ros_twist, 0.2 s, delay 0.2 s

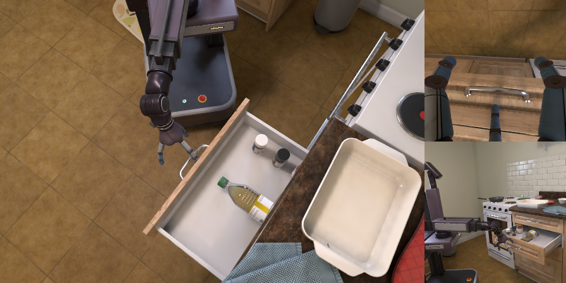R 627 -79 664, 36 21 -91, -28 95 11, 142, tips 0 -82 146, 71 41 146, -63 36 150. Camera 995 -26 1748, -34 6 -94, 16 99 0

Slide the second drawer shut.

twist: {linear: {x: 0.153, y: 0.155, z: 0.005}, angular: {x: 0.03, y: -0.05, z: 0.00}}
gripper: {position: 0.142}
thumb: {thumb_x: 0.000, thumb_y: 0.000, thumb_z: 0.000}
index: {index_x: 0.000, index_y: 0.000, index_z: 0.000}
middle: {middle_x: -0.009, middle_y: 0.006, middle_z: -0.008}
